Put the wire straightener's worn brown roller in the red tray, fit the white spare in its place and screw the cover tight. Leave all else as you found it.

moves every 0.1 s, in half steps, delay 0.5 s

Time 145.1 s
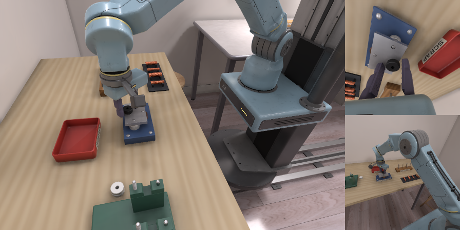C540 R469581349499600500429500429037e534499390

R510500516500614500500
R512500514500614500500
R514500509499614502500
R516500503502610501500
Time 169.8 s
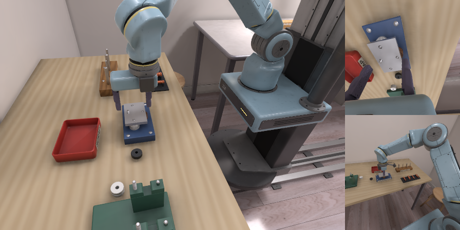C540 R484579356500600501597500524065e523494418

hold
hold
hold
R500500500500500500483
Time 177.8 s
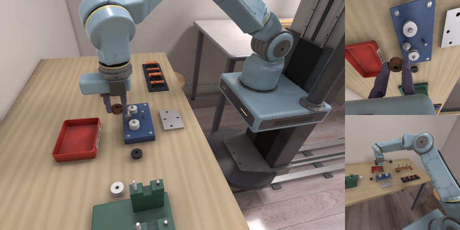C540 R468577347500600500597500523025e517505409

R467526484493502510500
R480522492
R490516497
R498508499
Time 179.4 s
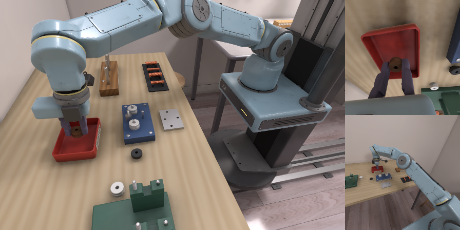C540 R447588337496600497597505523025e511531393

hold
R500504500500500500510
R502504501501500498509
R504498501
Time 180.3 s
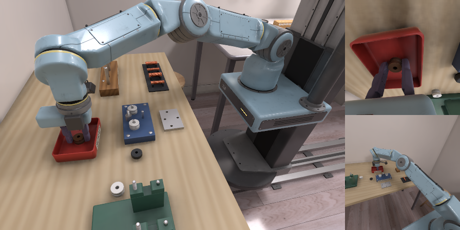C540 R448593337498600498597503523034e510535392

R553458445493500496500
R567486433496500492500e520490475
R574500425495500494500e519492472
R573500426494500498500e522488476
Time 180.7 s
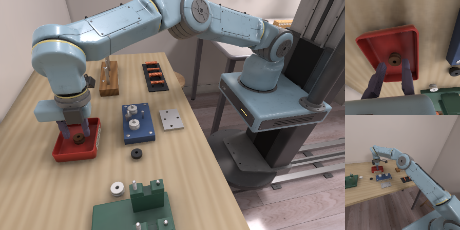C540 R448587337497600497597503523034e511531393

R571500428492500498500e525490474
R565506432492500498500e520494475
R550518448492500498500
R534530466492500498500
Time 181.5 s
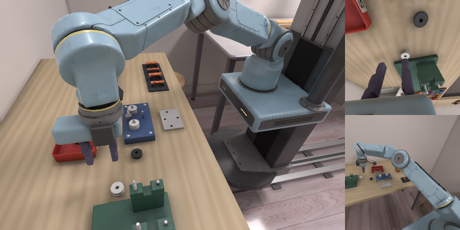C540 R474578310502599487597501523034e520524383

hold
hold
R500504500500500500503
R501510498
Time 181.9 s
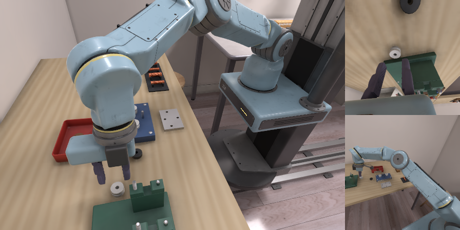C540 R479584305504599484597500523034e520525382

R501522498
R501530498
R498530499
R498526499
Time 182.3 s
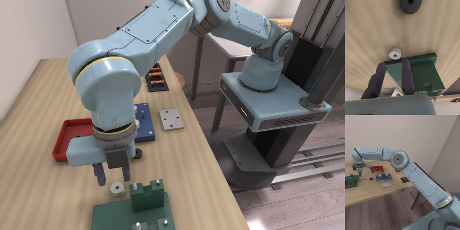C540 R479585305503599483597500523034e520526383

R496520499
R496512499
hold
hold
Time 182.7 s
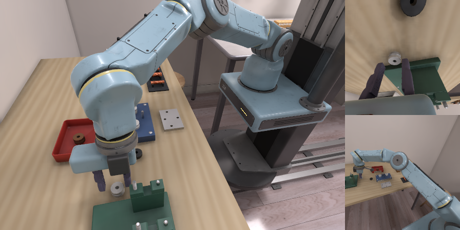C540 R479591305504599484597500523037e519528382

hold
R500500500500500500482
hold
hold
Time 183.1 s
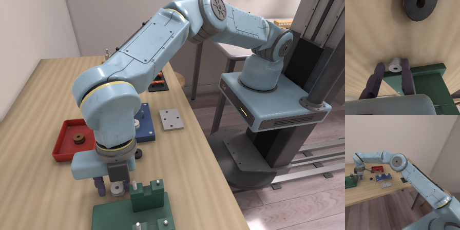C540 R478594305504599483597500523037e518530382

hold
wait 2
R500494500500500500492
R500486500
R499466502
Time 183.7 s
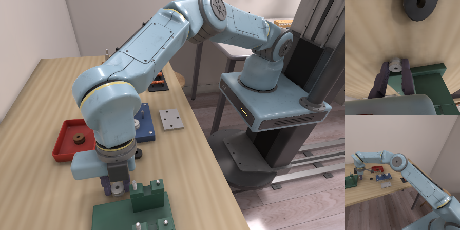C540 R478594305504599483597500523025e518530382

R500440506
R504430526
R508440555
R508460582
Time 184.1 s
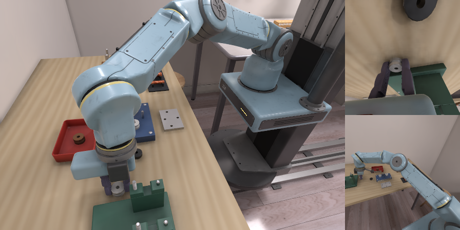C540 R478593305504599484597500523024e518530382

R512482596e488428599
R513498605
R513500605
R512500602
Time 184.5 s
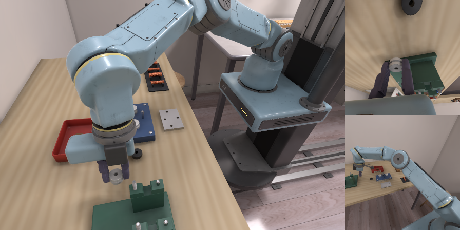C540 R479582307503599483597501523024e520523384

R513500600
R510502589
R509506572
R506512548
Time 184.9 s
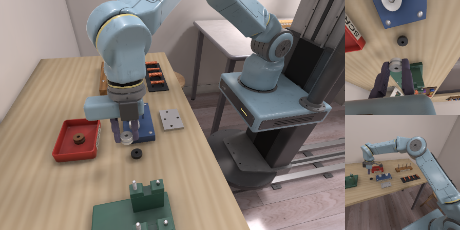C540 R481577327503599483597501523024e518506405

R503516524
R500514508
R499508502
hold
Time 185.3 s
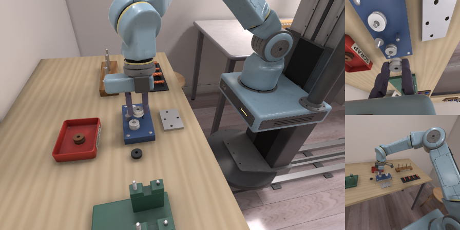C540 R484577349504598483597500523024e520496423

hold
hold
R501504498
R501508498499498502500
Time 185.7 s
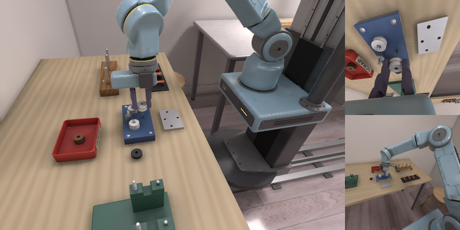C540 R485580356504599483597500523024e521494427

R500512500
R500512500500500500500
R500510500
R500510500
R500510500
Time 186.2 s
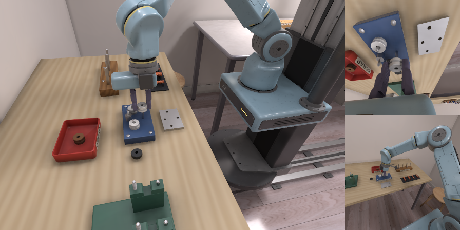C540 R485581356504599483597500523024e520494427

R500510500
R500510500
R500512500
R500512500
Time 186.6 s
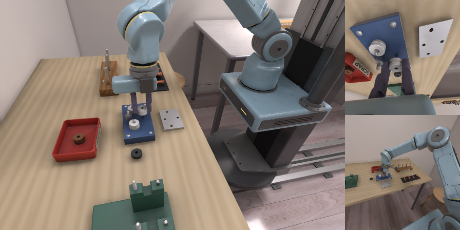C540 R485583356503599483597501524024e520495427

R500510500
R500510500
R500510500
R500508500
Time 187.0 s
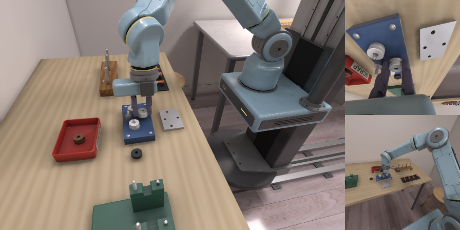C540 R485586356503599483597501524024e519496426

R500504500
hold
hold
R500504500500500500510
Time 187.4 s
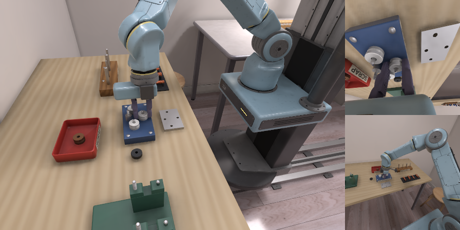C540 R485588356503599483597501524024e518497426

R502502501500500500506
R502496501
R502486501502500501500e503496503
R502470501506500502500e511488499
R505454504510500503500
R537456509510500503500
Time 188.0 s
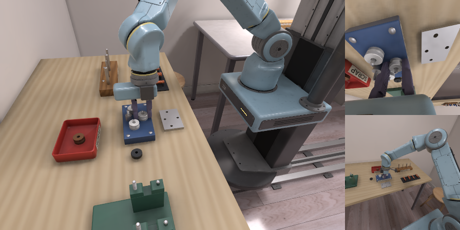C540 R485588356503599483597501524031e518497426

R569470515510500501500
R584486520510500501500
R582500519510500503500
R567514515510500503500
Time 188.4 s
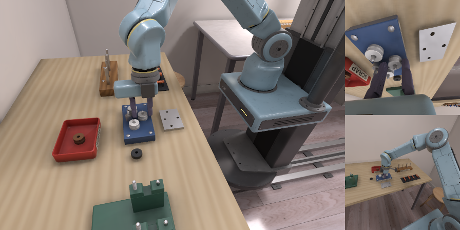C540 R485585356503599485597501523030e519496426

R545526510510500501500
R523528507508500500500
R510520503
R502510501502500501500
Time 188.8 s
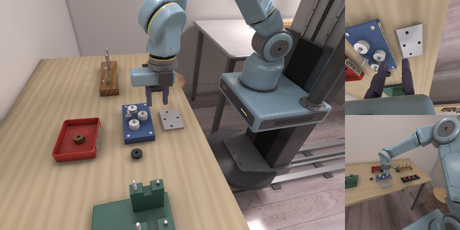C540 R500578359501600493597501523030e532484426

hold
hold
hold
R498502499500500500535
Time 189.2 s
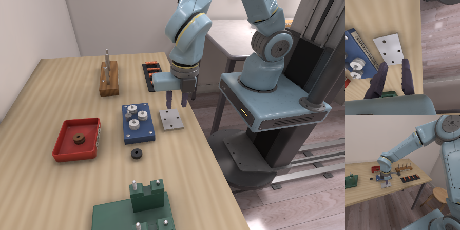C540 R509583361499600500597501523030e534483422

R498506499
R500512500
R500516500
R500522500
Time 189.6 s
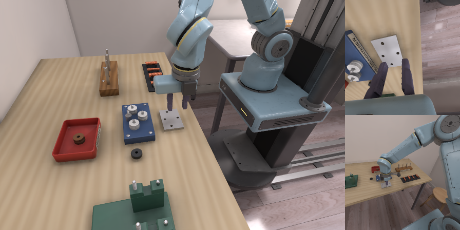C540 R509584361499600500597501523030e534484422

R500524500
R500524500
R500522500
R500520500
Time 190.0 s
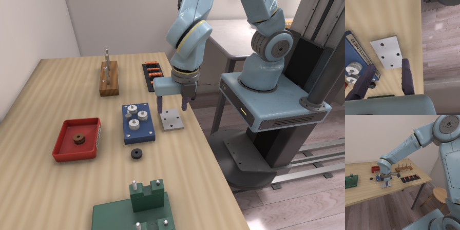C540 R509586361499600500597501523064e533484422

R498514499
R496510499
R496506499
hold
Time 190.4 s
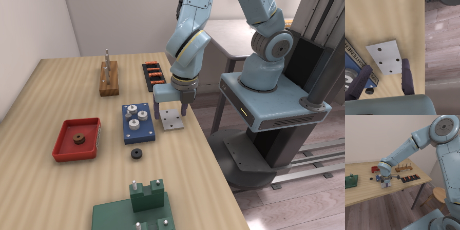C540 R508591361499600500597501523065e530487420

hold
R500500500500500500482
hold
hold
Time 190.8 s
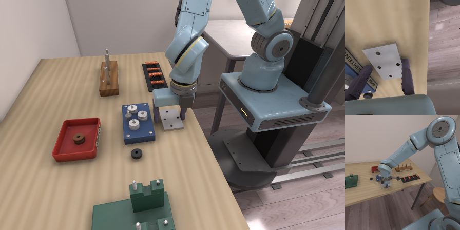C540 R508594361499600500597501523065e529488419

hold
hold
hold
R500498500500500500490
R500488500
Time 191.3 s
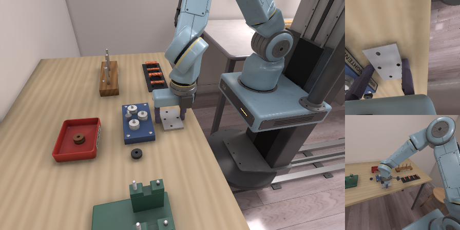C540 R508594361499600500597501523056e529488419

R500474500
R496452499e512482521
R489434496
R465436491
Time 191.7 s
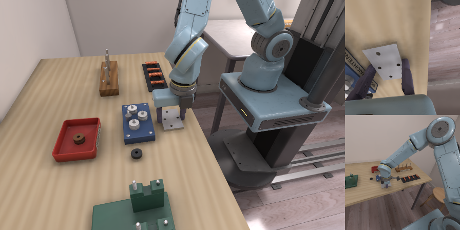C540 R508594361499600500597501523055e529488419

R442452486
R426474481
R424492481
R434502484500500500500
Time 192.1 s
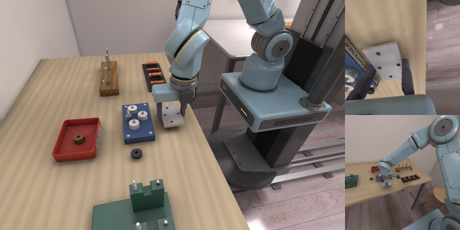C540 R508588361499600500597501523055e531486421

R447504488
R465504491
R480506496
hold
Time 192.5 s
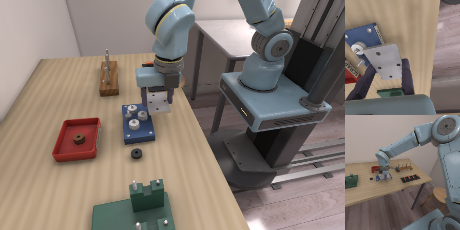C540 R496577358499600500597501523055e529487422

R498500499
hold
hold
R500500500
